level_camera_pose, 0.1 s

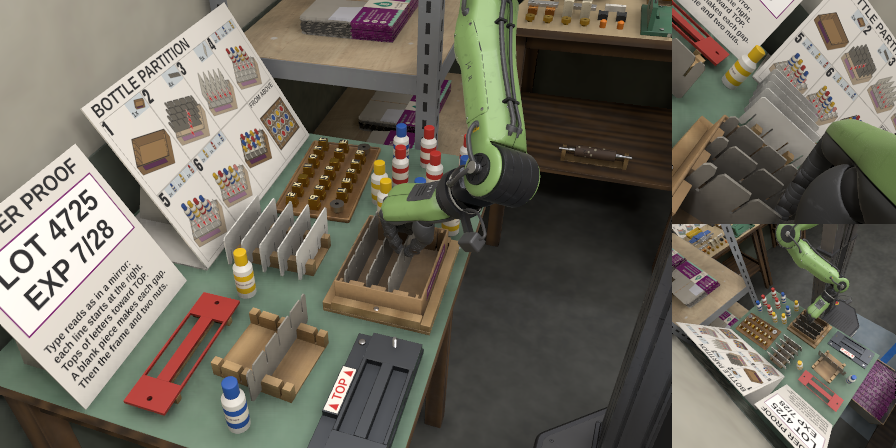R 67 623 724, -3 97 25, -89 -14 44, 0, tips 15 39 124, 17 53 126, 7 45 62, -10 43 55. Base. Camera 688, -3 62 78, 100 5 0
R517656431497597525411486544000t500500500i500500500m500500500r500500500 B500500500

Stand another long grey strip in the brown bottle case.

Rt500497500i499503500
